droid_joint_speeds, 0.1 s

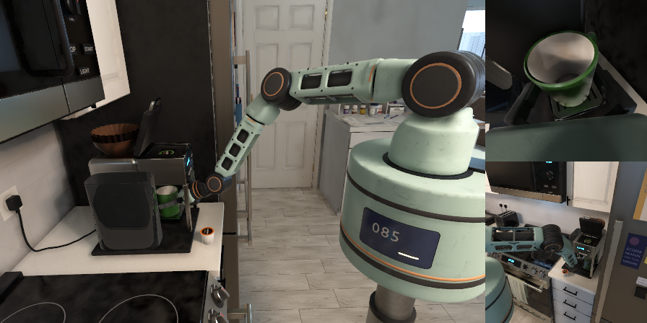R joints 94 92 26 71 -28 -37 -17, 256 -746 89, 45 -79 -42, -87 -49 0, 77. Torso joints 492. Camera 736 115 626, -67 -64 -38, -69 72 -2

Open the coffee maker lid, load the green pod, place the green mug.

[0.08, -0.09, -0.05, 0.31, 0.03, -0.20, -0.07, 0.00, 0.000]
